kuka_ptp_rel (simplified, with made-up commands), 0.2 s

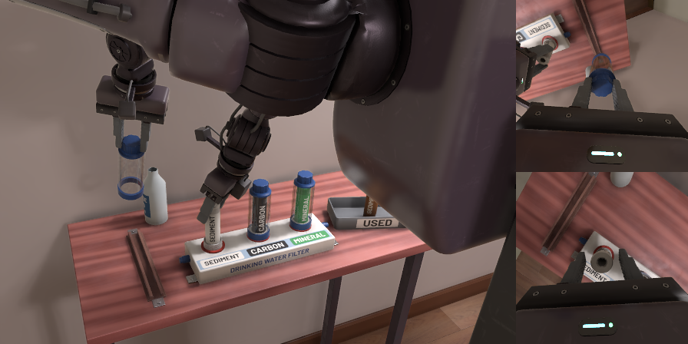R joints 70 -1 -103 65 -48 -23 -70, 522 132 131, 31 25 -92, 63 -78 0, 53. L joints 113 56 -122 109 -64 -9 116, 526 281 311, 32 4 -95, 38 91 17, 32. Torso joints 915. Base. Camera -275 414 696, 78 -38 -49, -42 -91 4

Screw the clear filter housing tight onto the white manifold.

R: PTP_REL {A1 0.15, A2 0.37, A3 0.12, A4 0.76, A5 -0.23, A6 -0.25, A7 0.29}
R: GRIP(55.0)
L: PTP_REL {A1 0.03, A2 0.01, A3 0.01, A4 0.12, A5 -0.05, A6 -0.06, A7 0.10}
L: GRIP(0.0)
